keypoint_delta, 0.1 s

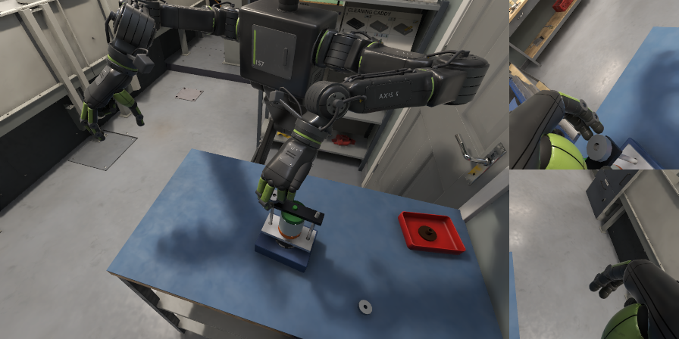R -312 369 466, 0 100 1, -85 1 -53, 75, tips 15 2 125, 24 92 126, 6 91 126, -10 40 66, -22 39 59. L 57 436 325, 1 100 0, 68 0 74, 38, tips 15 -20 124, 24 -73 125, 6 -73 125, -10 -40 64, -21 -39 59. Base. Camera 639, 2 74 67, 100 -2 0

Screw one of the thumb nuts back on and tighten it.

R500500500496500498503500503t500500500i500500500m500501500r500500500l500500500 L499500498478499509522500494t500500500i500500500m500500500r500500501l500500500 B500500500
